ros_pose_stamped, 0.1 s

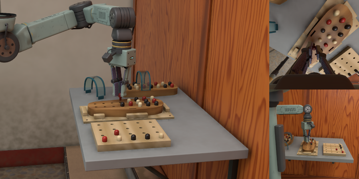R 642 -164 76, 0 0 -100, 69 -72 0, 11. Camera 483 -1427 465, 15 95 -29, 99 -15 3
pose: {position: {x: 0.6419, y: -0.1641, z: 0.0762}, orientation: {x: 0.928, y: 0.372, z: 0.000, w: 0.001}}
gripper: {position: 0.0110}

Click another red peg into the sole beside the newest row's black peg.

pose: {position: {x: 0.6422, y: -0.1632, z: 0.0732}, orientation: {x: 0.928, y: 0.372, z: 0.000, w: 0.001}}
gripper: {position: 0.0002}
